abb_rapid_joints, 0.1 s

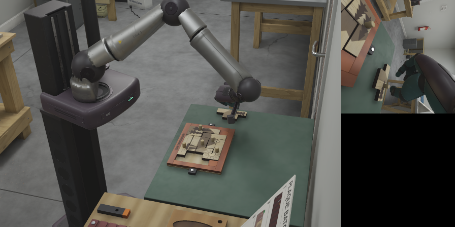R joints -40 60 -35 77 -115 -103 -24, 451 295 67, -7 63 -77, -100 -4 6, 13, tips 15 27 124, 15 67 126, 6 43 73, -9 41 65, -21 38 59. Torso joints 700. Base. Camera 1142 -951 982, -51 66 -55, 81 59 -5
MoveAbsJ [-40.1,59.7,-35.1,77.0,-115.4,-102.8,-23.8], vmax, fine, tool0;
g_MoveTo 13.4;
Set_thumb [15.1,26.9,124.1];
Set_index [15.0,67.4,125.5];
Set_middle [5.9,43.1,73.4];
Set_ring [-9.5,40.6,65.5];
Set_little [-21.2,38.5,59.0];
Set_torso [700.3];
Set_base [0.0,0.0,0.0];

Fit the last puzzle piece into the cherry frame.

MoveAbsJ [-41.6,63.2,-33.3,70.5,-115.9,-103.3,-22.0], vmax, fine, tool0;
g_MoveTo 13.5;
Set_thumb [15.2,26.8,124.1];
Set_index [14.4,67.2,125.5];
Set_middle [5.7,43.3,73.7];
Set_ring [-9.5,40.5,65.5];
Set_little [-20.5,38.7,58.6];
